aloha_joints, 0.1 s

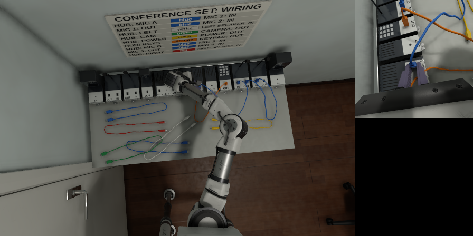R joints 21 98 -118 80 78 -90 143, 831 16 57, 11 -58 -81, -99 -14 -4, 15. Torso joints 675. Base. Camera 489 109 1319, 13 1 -99, 4 -100 0
[0.364, 1.702, -2.063, 1.393, 1.362, -1.579, 2.490, 0.14, 0.675, 0.000, 0.000, 0.000]

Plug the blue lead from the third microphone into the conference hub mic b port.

[0.357, 1.696, -2.085, 1.383, 1.374, -1.547, 2.489, 0.00, 0.674, 0.000, 0.000, 0.000]
